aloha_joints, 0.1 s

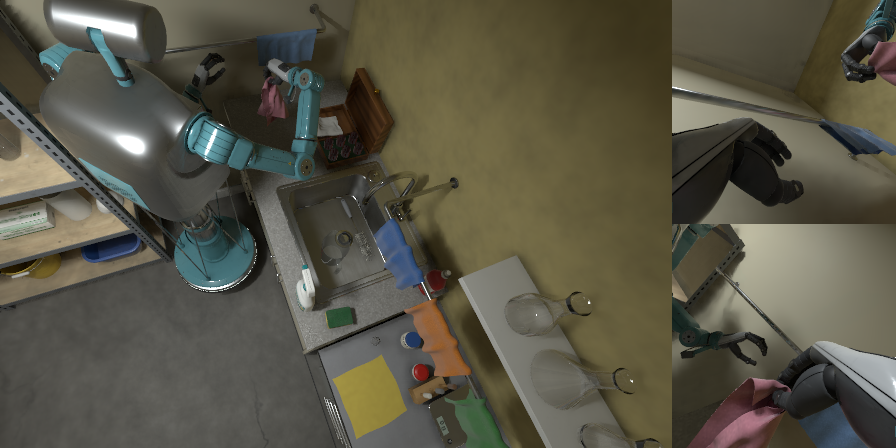R joints 35 33 -16 104 92 -75 -40, 454 -132 342, 12 47 -87, 23 84 48, 0, tips 15 43 122, 21 55 124, 4 54 123. L joints -5 6 -21 96 13 38 -12, 467 100 275, 97 -24 -3, -3 -1 -100, 33, tips 15 -23 124, 21 -71 125, 4 -71 125. Torso joints 525. Base. Camera -370 -675 1278, 42 6 -91, 45 -88 15
[-0.095, 0.097, -0.361, 1.681, 0.230, 0.656, -0.204, 0.34, 0.015, -0.023, 0.124, 0.021, -0.071, 0.125, 0.004, -0.071, 0.125, 0.619, 0.580, -0.279, 1.807, 1.605, -1.313, -0.702, 0.00, 0.015, 0.043, 0.122, 0.021, 0.055, 0.124, 0.004, 0.054, 0.123, 0.525, 0.000, 0.000, 0.000]

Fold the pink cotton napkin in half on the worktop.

[-0.095, 0.097, -0.361, 1.682, 0.230, 0.655, -0.204, 0.34, 0.015, -0.023, 0.124, 0.021, -0.070, 0.125, 0.004, -0.071, 0.125, 0.620, 0.580, -0.279, 1.807, 1.605, -1.313, -0.702, 0.00, 0.017, 0.055, 0.117, 0.020, 0.046, 0.121, 0.004, 0.052, 0.122, 0.525, 0.000, 0.000, 0.000]
